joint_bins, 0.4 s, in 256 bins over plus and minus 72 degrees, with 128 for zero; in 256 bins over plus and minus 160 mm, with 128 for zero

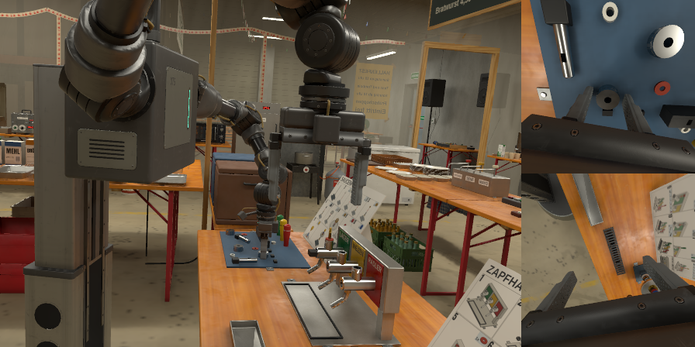R joints 140 47 -134 122 -70 25 -124, 437 -360 1170, 0 0 -100, 99 17 0, 110. L joints 70 71 -121 107 -42 -20 123, 314 486 791, 0 1 -100, -6 100 0, 50. Torso joints 825. Base. Camera 409 -989 1287, -8 99 -15, 99 9 7

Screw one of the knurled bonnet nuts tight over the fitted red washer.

128 128 128 128 128 128 128 255 128 128 128 128 128 128 128 78 128 128 128 128
